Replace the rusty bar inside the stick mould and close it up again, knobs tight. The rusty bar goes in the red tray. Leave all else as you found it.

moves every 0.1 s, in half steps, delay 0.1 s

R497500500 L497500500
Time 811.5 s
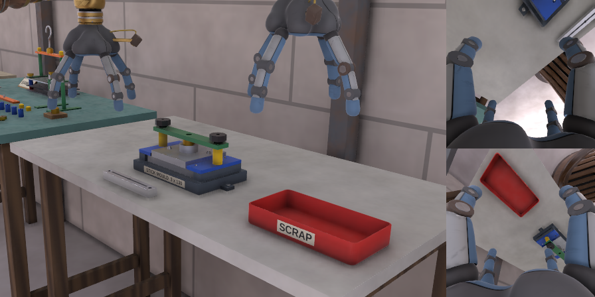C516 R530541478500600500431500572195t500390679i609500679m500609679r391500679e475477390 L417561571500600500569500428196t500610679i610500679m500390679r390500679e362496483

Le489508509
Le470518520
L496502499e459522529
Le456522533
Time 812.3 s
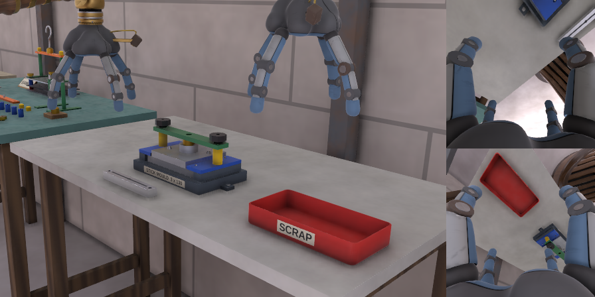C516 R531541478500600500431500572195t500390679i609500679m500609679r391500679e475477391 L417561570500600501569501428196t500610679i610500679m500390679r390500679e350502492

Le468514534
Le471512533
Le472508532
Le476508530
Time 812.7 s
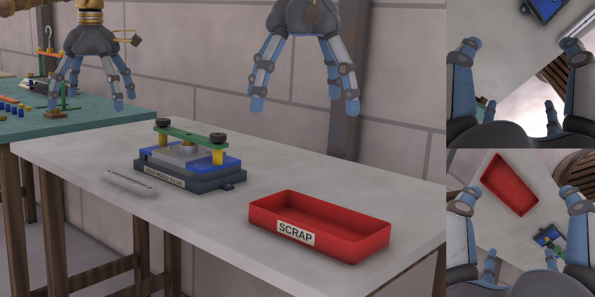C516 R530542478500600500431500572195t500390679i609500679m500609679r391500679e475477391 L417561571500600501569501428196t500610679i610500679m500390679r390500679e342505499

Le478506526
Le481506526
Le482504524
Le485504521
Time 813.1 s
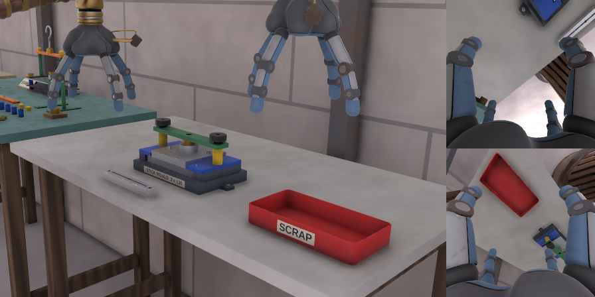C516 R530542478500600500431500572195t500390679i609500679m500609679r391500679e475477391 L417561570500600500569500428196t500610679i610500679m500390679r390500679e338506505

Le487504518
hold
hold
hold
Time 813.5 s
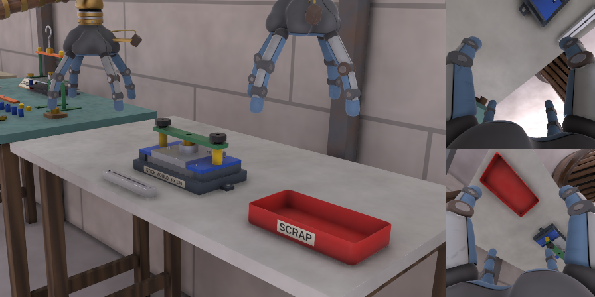C516 R530541478500600500431500572195t500390679i609500679m500609679r391500679e475477391 L417561571500600500569500428196t500610679i610500679m500390679r390500679e335507509

Re494508505
Re477526518
Re463540530
Re459544537
Re460542538
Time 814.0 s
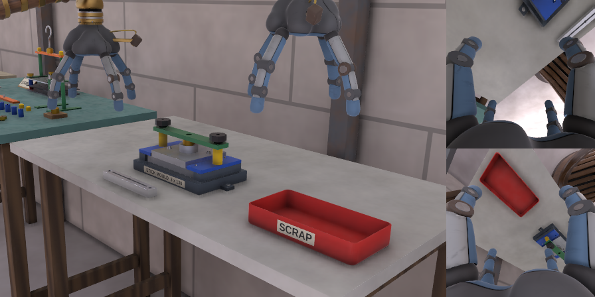C516 R530541478499600500431499572195t500390679i609500679m500609679r391500679e470482394 L417561571500600500569500428196t500610679i610500679m500390679r390500679e335507509

R497500500e462538539
Re462534542
Re464532543
Re465530541
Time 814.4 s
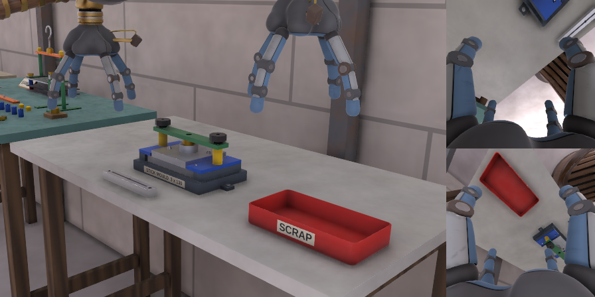C516 R531541478499600501431499572195t500390679i609500679m500609679r391500679e462491403 L417561571500600500569500428196t500610679i610500679m500390679r390500679e335507509

Re468526541
Re469522542
Re471520540
Re473518540
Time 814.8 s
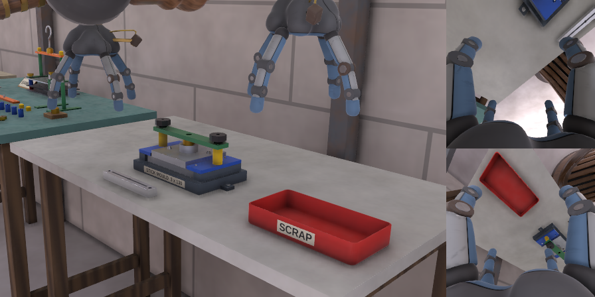C516 R530541478499600500431499572195t500390679i609500679m500609679r391500679e455497412 L417561571500600500569500428196t500610679i610500679m500390679r390500679e335507509

Re476516537
Re477514535
Re480512535
Re482510531
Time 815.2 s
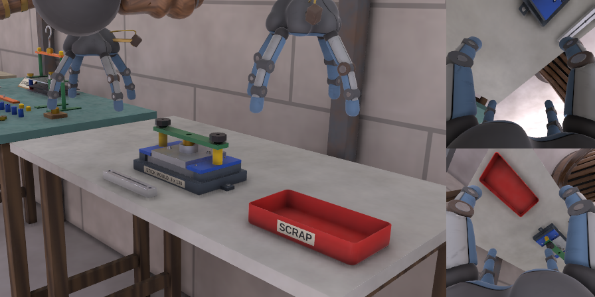C516 R530541478499600500431499572195t500390679i609500679m500609679r391500679e449500421 L417561571500600500569500428196t500610679i610500679m500390679r390500679e335507509

Re483508530
Re484506528
Re487506525
Re488506523
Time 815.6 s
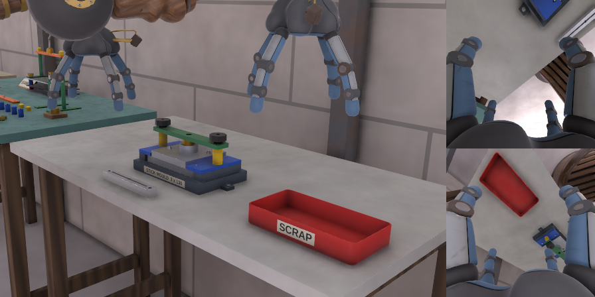C516 R530541478499600500431499572195t500390679i609500679m500609679r391500679e445502427 L417561571500600500569500428196t500610679i610500679m500390679r390500679e335507509

Re488504523
Re489502522
Re489504519
Re490504517
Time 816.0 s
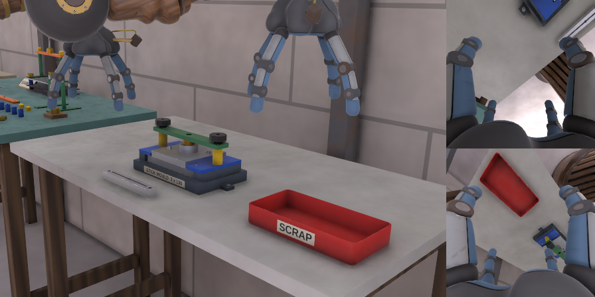C516 R530541478500600500431500572195t500390679i609500679m500609679r391500679e443503432 L417561571500600500569500428196t500610679i610500679m500390679r390500679e335507509

Re493502517
hold
hold
hold
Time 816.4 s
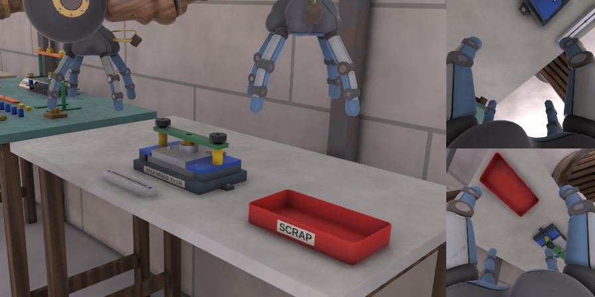C516 R530541478500600500431500572195t500390679i609500679m500609679r391500679e441504436 L417561571500600500569500428196t500610679i610500679m500390679r390500679e335507509

R489512509500510500500t500505500i495500500m500495500r505500500 L508500496500508500500t500494500i494500500m500506500r506500500
R481522519500522500500t500511500i489500500m500489500r511500500 L518500496500520500500t500489500i489500500m500511500r511500500
R480526525500540500500t500511500i489500500m500489500r511500500 L521502495500538500500t500489500i488500500m500512500r512500500
R480526525500560500500t500509500i489500500m500489500r511500500 L521500495500558500500t500491500i489500500m500511500r511500500
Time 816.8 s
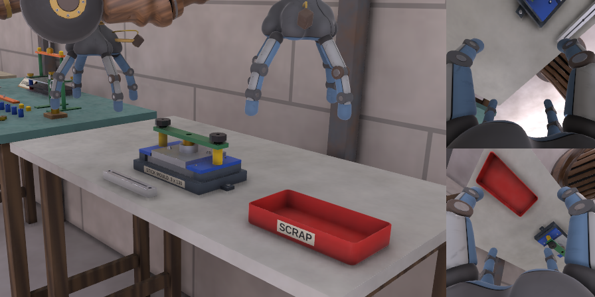C516 R529544480500600500437500578188t500396679i603500679m500603679r397500679e440504436 L419561570500600500564500423187t500603679i603500679m500397679r397500679e335507511

R480526525500574500500t500506500i489500500m500489500r511500500 L522500494498574499500t500494500i489500500m500511500r511500500
R480524525501582498500t500505500i489500500m500489500r511500500 L521500495498584499500t500495500i489500500m500511500r511500500
R478524524501586498500t500506500i489500500m500489500r511500500 L521500495500590500500t500494500i489500500m500511500r511500500
R477522525500586500500t500507500i489500500m500489500r511500500 L521500495500592500500t500493500i489500500m500511500r511500500
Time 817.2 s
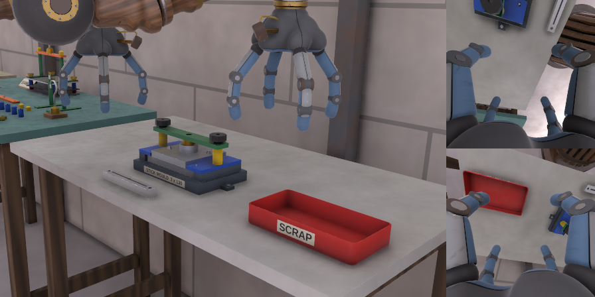C516 R525550486500600500487500599163t500407679i589500679m500589679r411500679e436505438 L424561569499600500514500401162t500593679i589500679m500411679r411500679e336508518

R478520526500586500500t500508500i489500500m500489500r511500500 L521502495498592499500t500492500i489500500m500511500r511500500
R477518528500586500500t500508500i489500500m500489500r511500500 L521500495498590499500t500492500i488500500m500511500r512500500
R477516528500586500500t500509500i489500500m500489500r511500500 L519500494498590499500t500491500i488500500m500512500r512500500
R477514528500586500500t500509500i489500500m500489500r511500500 L519500494501592498500t500491500i488500500m500512500r512500500
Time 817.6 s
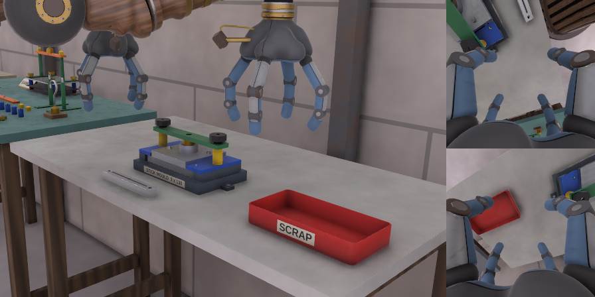C516 R520554492500600500551500586140t500416679i576500679m500576679r424500679e433505440 L430561568499600500446500416139t500583679i575500679m500424679r425500679e337507524

R476512527501586498500t500509500i488500500m500488500r512500500 L521500495501592498500t500491500i488500500m500512500r512500500
R476510527501584498500t500509500i488500500m500488500r512500500 L521500495500588500500t500491500i488500500m500512500r512500500
R477510528500582500500t500510500i488500500m500488500r512500500 L519502494500586500500t500490500i488500500m500512500r512500500
R476508530502582501500t500512500i487500500m500487500r513500500 L519502494498588499500t500488500i488500500m500512500r512500500
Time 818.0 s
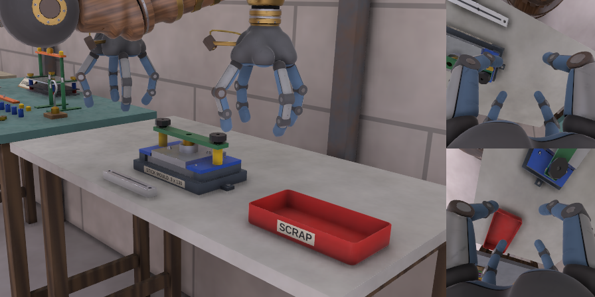C516 R515557499500600500593500536114t500428679i562500679m500562679r438500679e430506441 L434561567500600500404500471113t500572679i561500679m500439679r439500679e339507529

R476506530503582500500t500512500i487500500m500487500r513500500 L521500495498588499500t500488500i487500500m500513500r513500500e507496535
R474504528501582498500t500512500i487500500m500487500r513500500 L519500494500588500500t500488500i487500500m500513500r513500500e507494537
R474504528500582500500t500513500i488500500m500488500r512500500 L518500496500588500500t500487500i489500500m500511500r511500500e509494536
R476504530502582501500t500513499i494500499m500494499r506500499 L521500495498588499500t500487500i494500500m500506500r506500500e509494536
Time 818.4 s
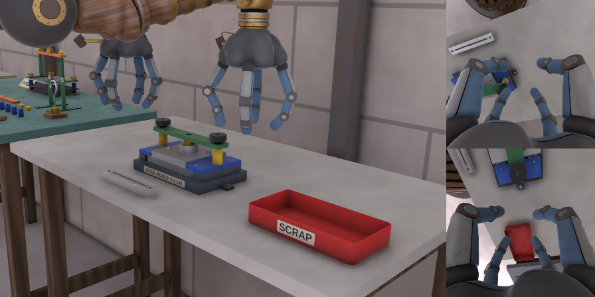C516 R510558505500600500596499473084t500443679i547500679m500547679r453500679e429506442 L439561566499600500407499538083t500557679i546500679m500454679r454500679e341506536

R477504528502582501500t500513499i496500499m500496499r504500499 L521500495498588499500t500487500i497500500m500504500r503500500e507492537
R476504530500582500500t500507498i488500496m500488496r512500496 L519500494501586498500t500493498i488500496m500512496r512500496e508490540
R474504528501582498500t500501500i499500500m500499500r501500500 L519500494501586498500t500498500i499500500m500501500r501500500e508488543
R474504528501582498500t500503501 L518500496498590499500t500496499i496500499m500504499r504500499
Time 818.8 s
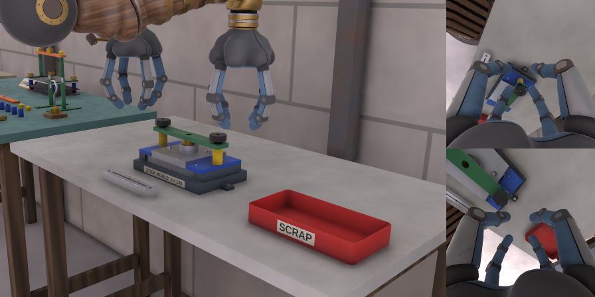C516 R505559512500600500561500421059t500458678i537500678m500537678r463500678e429506444 L444561565500600500452500588059t500541679i537500679m500463679r463500679e343504545

R476504530500584500500t500511496i487500494m500487494r513500494 L521500495498592499500t500498500i505500501m500495501r495500501
R475504531500576500500t500501500i502500501m500502501r498500501 L521500495500592500500t500498500
R475506531503560500500t500499501 L521500495500594500500
R475510531503542500500 L522500494498594499500
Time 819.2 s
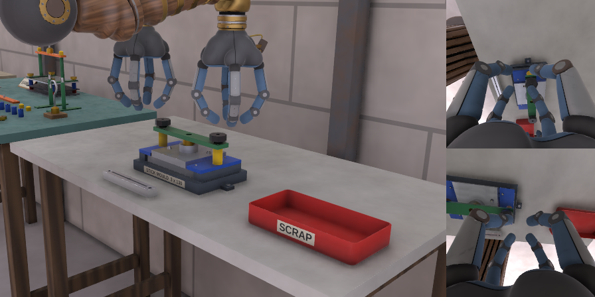C516 R500560519500600499504499400045t500465676i530500675m500530675r470500675e429506445 L449561564499600500521500598057t500539678i537500678m500463678r463500678e346500556

R474514528500524500500 L522500494498590499500
R478524524 L522502494498578499500
R488536513 L522502494498560499500
R495540506503500500500 L522504494498540499500
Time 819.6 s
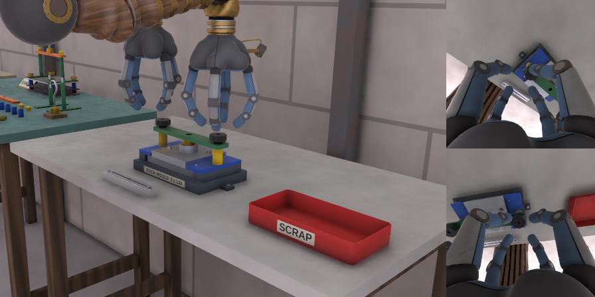C516 R495564525500600499483499401057t500461679i538500679m500538679r462500679e428506447 L454561563499600500577500563058t500539679i539500678m500461678r461500678e351494569

R497534500 L524508495500520497500
R498526496 L519520494500508497500
R500518497 L514532495
R498512499500500500500 L507538498
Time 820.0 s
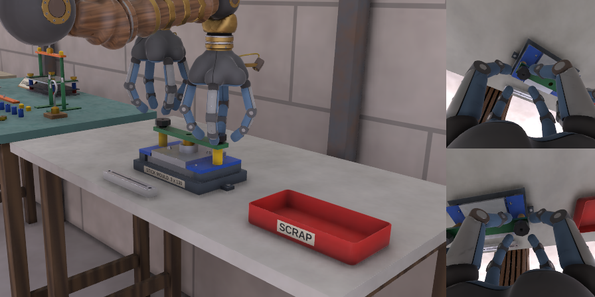C516 R495570526500600500483500402057t500461679i538500679m500538679r462500679e428506447 L459562562500600500588500547058t500539679i539500678m500461678r461500678e356491573

L503536500
L500528500
Rr498499501 L498520499
L498514499
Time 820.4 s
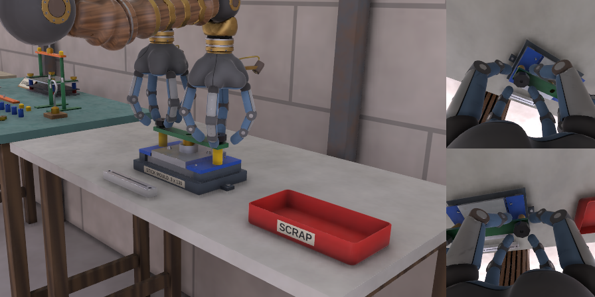C516 R495572527500600500483500401057t500461679i538500679m500538679r463501678e428506447 L460571562500600500589500546058t500539679i539500678m500461678r461500678e357491571

hold
Rr497499502 Lr499500501
hold
Lr499500502
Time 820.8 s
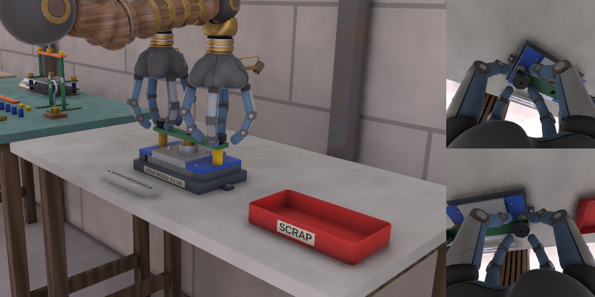C516 R495572526499600500483500402058t500461679i538500679m500538679r462500678e428506447 L461572561501600499589500546058t500539679i539500678m500461678r462500678e357491571

R500502497t500505500i494500500m500494500r503500501 L498500499t500495500i495500500m500505500r503500501
R500498497t500511500i489500500m500489500r509500501 L498496499t500489500i490500500m500510500r508500501
R500496497t500512500i488500500m500488500r512500500 L497494500t500489500i489500500m500511500r511500500
R500498497498502499500t500512500i487500500m500487500r513500500 L499496502502502501500t500488500i488500500m500512500r512500500
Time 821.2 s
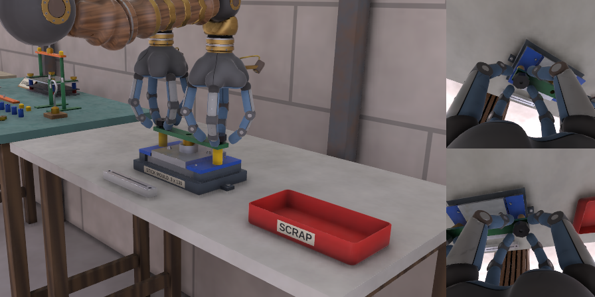C516 R495571526500600500483500402043t500469679i531500679m500531679r467500679e428506447 L461572561501600499589500546044t500531679i533500679m500467679r467500679e357491571

Rt500512500i487500500m500487500r513500500 Lt500488500i488500500m500512500r512500500
Rt500501499i497500498m500497498r504500499 Lt500501500i488500500m500512500r506500500
R497502498500476500500t500509493i485500490m500484490r514500491 L497502498500476500500t500492495i490500494m500512493r513501493
R498504499500438500500t500519487i472500481m500472481r527500482 L497504498500438500500t500482488i478500484m500524483r526501483
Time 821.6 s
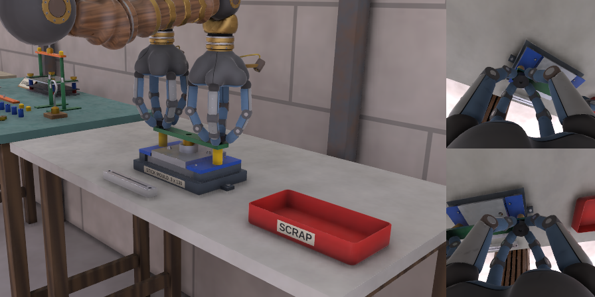C516 R495571526500600500482500402032t500474681i526500681m500526682r474500681e428506447 L461571562500600500589500545031t500526681i524500681m500475681r473499681e357491572

R498500499500414500500t500525484i464500476m500465476r534501477 L498502499500412500500t500474484i468499476m500533475r536500475
R498496499500406500500t500524486 L498500499500406500500i469499478m499532477
R498496499501406498500i466501478m500466478r532500479 L498498499500406500500t500477486i469499479m499532478
R498496499501406498500 L498498499502406501500i470499480r534502478
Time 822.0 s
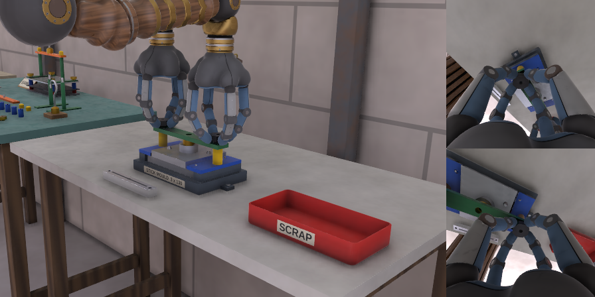C516 R495572526500600500547500412029t500476678i525499678m501524678r476500678e428506446 L461571562500600499541501591029t500524678i523500678m501476678r475499678e356495563

R498496499500406500500r532499479 L498498499502406501500
R498496499499406502500 L498498499500406500500
R497496500500406500500 L498498499500406500500
R497496500500406500500 L498498499502406501500
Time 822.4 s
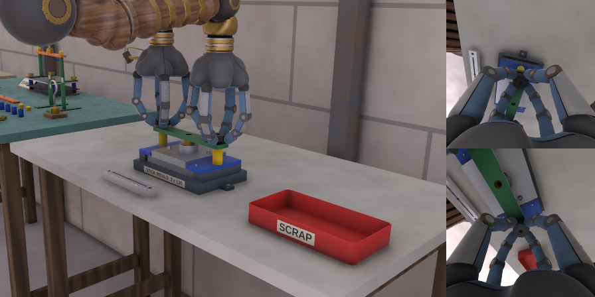C516 R495572526500600500594500465029t500476678i525499678m501524678r476500678e428506446 L461571561500600499470501595029t500524678i523500678m501475678r475499678e356498555

R497496500500406500500 L497498500502406501500
R498496499500404500500 L497498500500406500500m498533479r534503478
R497496500500404500500 L497498500500406500500e504504488
R497496500498406499500 L499498502500406500500
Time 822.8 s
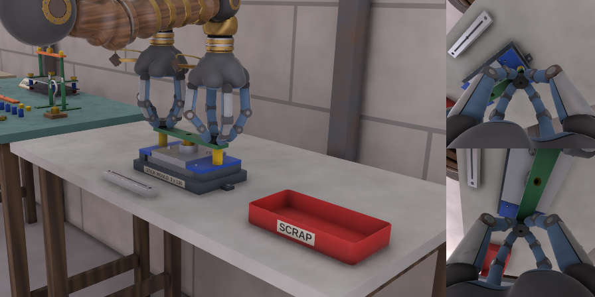C516 R495572526500600500593500537029t500476678i525499679m501524678r476500678e428506446 L461571561500600500414500551029t500524678i523500678m501475678r475499678e357500549

R497496500498406499500e511498495 L499498502500406500500
R498496499500406500500 L497498500500406500500
R498496499500406500500 L497498500500406500500
R497496500500406500500 L496498502500406500500
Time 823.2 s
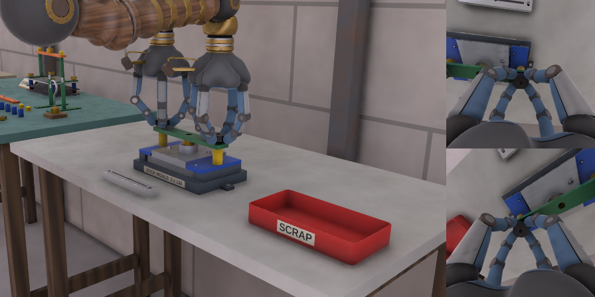C516 R495571526500600500545500589029t500476678i525499678m501524678r476500678e429506445 L461571561500600500402500481029t500524678i523500678m501476678r475499678e358501546

R497496500500406500500 L496498502500406500500t500478487m497533478
R497496500500406500500 L496498502500406500500
R497496500498406499500 L496498502500406500500
R496496499498406499500 L496498502500406500500
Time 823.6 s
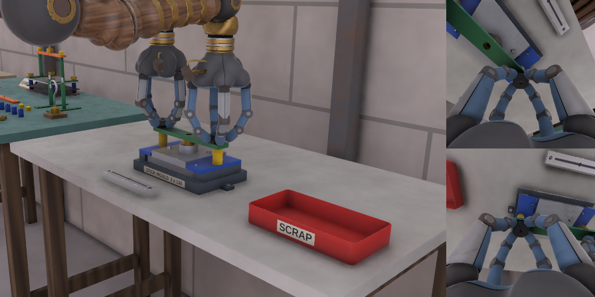C516 R495571526500600500474500597029t500476678i525499678m501524678r476500678e430506445 L461571561500600500439500421029t500524678i523500678m501476678r475499678e358501543

R497496498500406500500 L496498502500406500500
R498496499500406500500 L494498501500406500500
R498496499500406500500 L494498501502406501500
R497496498501406498500i466502478m499466478r532498480 L494498501502406501500
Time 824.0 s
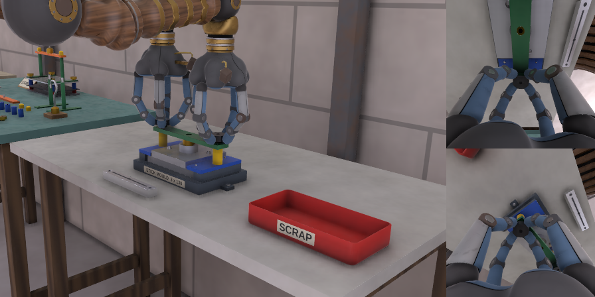C516 R495571526500600500417500555029t500476678i525499678m501524678r476500678e430506445 L461571561500600499507499400029t500524678i523500678m501476678r475500678e359502540

R497496498501406498500 L494498501500406500500e500502497
R497496500498406499500 L494498501501406498500
R497496500498406499500 L494498501500406500500
R498496499500406500500t500522487i467502479m500468479r530498480 L496498499500406500500t500478488i471498482m497530481r532503479
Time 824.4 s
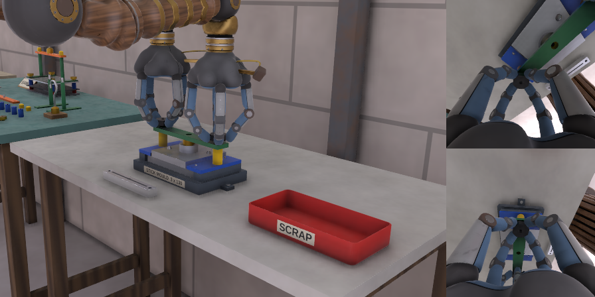C516 R495571526500600499401500486029t500476678i525500678m500524678r476500678e431506444 L461571562500600500571499430029t500524678i523501678m500476678r475500678e359502539

R498496499500430500500t500511495i483501492m500484492r515499492 L496498499502430501500t500489495i485499492m498515492r517501491
R498496499500468500500t500499500i500500501m500499500r501500500e506498495 L496498499502468501500t500501500i500501500m501500500r501500500
R497496500501492498500i501500500m500501500r499500500 L496498499500492500500i501500500m501499500r500499500
Rt500499499i501500499m500501499 Lt500501500i502500500m500499500r499500500
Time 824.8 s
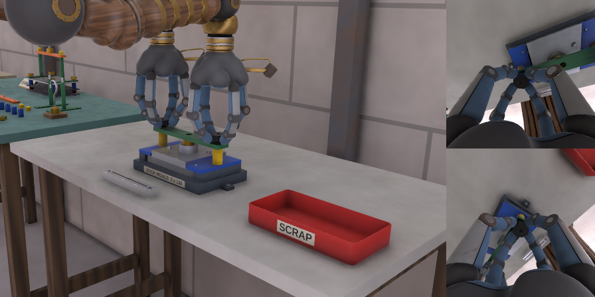C516 R495571526500600500415500447033t500474679i526500680m500526679r474500679e432506444 L461571562500600500594500465032t500527679i524501678m500475678r473500679e359502537

R498500499500500500500t500499499i501500499m500501499r499500499 L497500498t500501499i501499499m500498499r499500499
Rt500497499i502500499m500502499r497500499 Lt500502499i503499499m500497499r498500499
Rt500492501i508500500m500508500r491500500 Lt500507499i509499500m500492500r493500499
Rt500493501i507500500r492500500 Lt500508500m500493501r493500500
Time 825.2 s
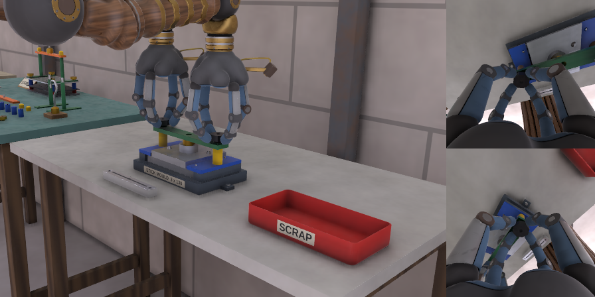C516 R495571526500600500415500447038t500471678i529500679m500528678r472500678e432505444 L461571562500600500594500465037t500529678i527500678m500473677r471500678e359502537

R497500498t500496501r495500501 Lt500504500i506500501m500494501
R495500496m500502500 L497500498t500501501
hold
hold
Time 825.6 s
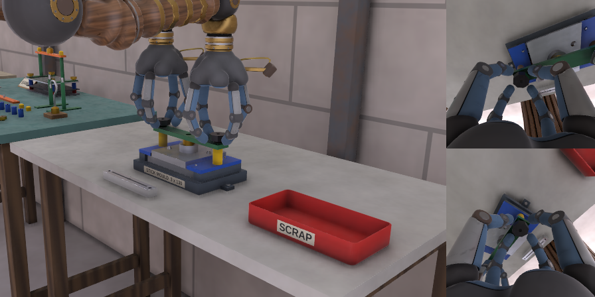C516 R495571526500600500415500447050t500465679i535500679m500535679r465500679e431506443 L460571561500600500594500465050t500535679i534500678m500466678r465500678e359502537

hold
R498500499500540500500 L498500499500540500500
R497500500500580500500 L498500499500580500500
R497500500500594500500 L498500499500592500500
R498500499500594500500 L498500499500594500500
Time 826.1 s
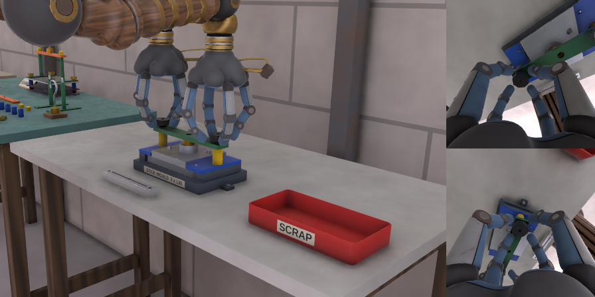C516 R495571526500600500403500475050t500465679i535500679m500535679r465500679e431506444 L460571561500600500579500439050t500535679i534500678m500466678r465500679e359502538

R498500499500594500500 L498500499501594498500
R498500499501594498500 L498500499501594498500e497498515
R497500500501594498500 L498500499500594500500
R497500500500594500500 L499500502500594500500
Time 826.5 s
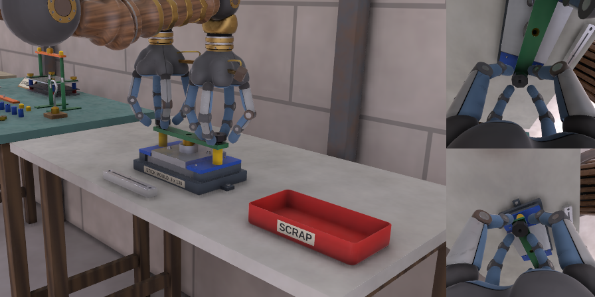C516 R495571526500600500411500546050t500465679i535500679m500535679r465500679e430506444 L460571561500600500518500402050t500535679i534500678m500465678r465500679e358502540

R500500500500594500500 L498502499500594500500
R498500499500594500500 L498500499500594500500
R498500499502594501500 L498500499500594500500
R498500499500594500500 L497500500500594500500
